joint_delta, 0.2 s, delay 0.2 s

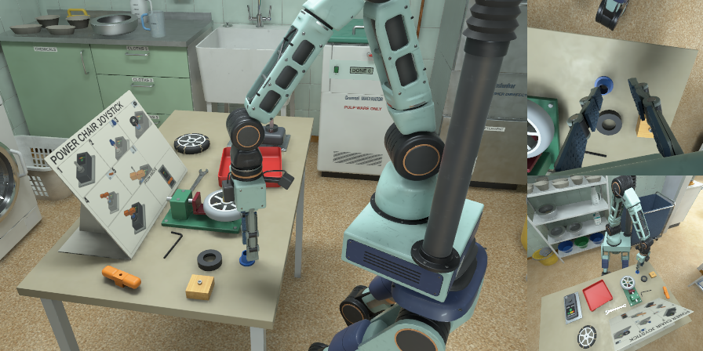R joints -34 15 11 130 -4 36 0, 283 248 72, -1 1 -100, -73 68 1, 46. Torso joints 323. Base. Camera -188 846 712, 50 -69 -52, -82 -58 -2

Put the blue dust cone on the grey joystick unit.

R530510504485490505418500 B500500500
